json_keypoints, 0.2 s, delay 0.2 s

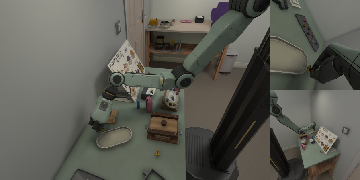R 640 427 69, 39 14 -91, -14 99 9, 0, tips 19 47 148, 22 65 150, 8 54 77, -13 51 68. Base. Camera 299 803 677, 27 -73 -62, -95 -31 -4
{"arm": {"points": [592.6, 410.4, 177.9, 641.1, 416.8, 67.9, 638.4, 436.5, 69.7], "thumb": [19.4, 47.0, 148.4], "index": [22.0, 65.3, 150.2], "middle": [7.9, 53.8, 76.5], "ring": [-13.3, 50.7, 68.0]}, "base": [0.0, 0.0, 0.000]}

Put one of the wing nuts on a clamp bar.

{"arm": {"points": [518.2, 346.6, 190.2, 567.7, 360.4, 81.3, 563.1, 379.8, 83.5], "thumb": [20.2, 53.9, 146.4], "index": [23.1, 57.8, 147.6], "middle": [7.9, 53.7, 76.4], "ring": [-13.8, 51.1, 67.6]}}
